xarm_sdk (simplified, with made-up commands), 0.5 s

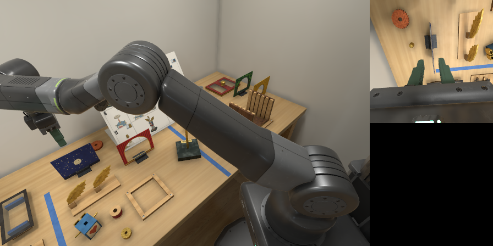R 742 -254 1027, 0 0 -100, -57 82 0, 28. Base. Camera 339 221 1454, -1 -76 -65, -100 7 -7
arm.set_servo_cartesian([741.8, -253.6, 1027.5, -179.9, -0.1, -145.4])
arm.set_gripper_position(216)
base.move(0.0, 0.0, 0.0)

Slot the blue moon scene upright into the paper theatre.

arm.set_servo_cartesian([741.6, -257.2, 996.7, -180.0, -0.1, -145.9])
base.move(0.1, 0.2, 0.0)
